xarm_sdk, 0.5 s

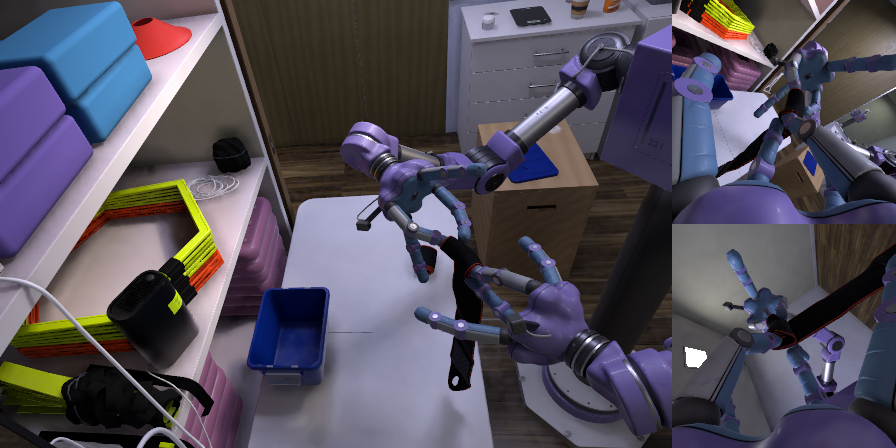R 681 -90 547, 0 97 -22, -98 -4 -21, 16, tips 0 -18 179, 146 0 158, 0 18 179, -146 0 157. L 704 -9 532, 0 -99 -14, 0 -14 99, 0, tips 0 9 183, 115 0 177, 3 -10 184, -116 0 177. Camera 1078 303 1140, -30 -66 -69, -83 54 -15
right.set_servo_cartesian([681.2, -90.1, 547.5, -137.2, 72.3, -46.0])
right.set_gripper_position(71)
right.move_thumb(0.0, -17.7, 178.7)
right.move_index(145.5, 0.1, 157.7)
right.move_middle(-0.1, 18.1, 178.9)
right.move_ring(-146.2, -0.2, 157.4)
left.set_servo_cartesian([704.2, -9.2, 531.8, 98.2, -0.2, 0.1])
left.set_gripper_position(0)
left.move_thumb(0.0, 8.5, 182.7)
left.move_index(115.4, -0.2, 177.1)
left.move_middle(3.4, -10.0, 183.7)
left.move_ring(-115.5, -0.4, 176.8)

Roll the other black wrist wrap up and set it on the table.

right.set_servo_cartesian([681.5, -90.3, 547.1, -138.1, 72.7, -47.0])
right.set_gripper_position(0)
right.move_thumb(0.0, -8.3, 178.8)
right.move_index(145.8, 0.1, 157.4)
right.move_middle(-0.1, 8.2, 179.2)
right.move_ring(-146.5, -0.2, 157.6)
left.move_thumb(0.0, -5.3, 175.7)
left.move_index(115.0, -0.2, 177.2)
left.move_middle(0.3, 9.7, 174.2)
left.move_ring(-116.2, -0.3, 176.9)
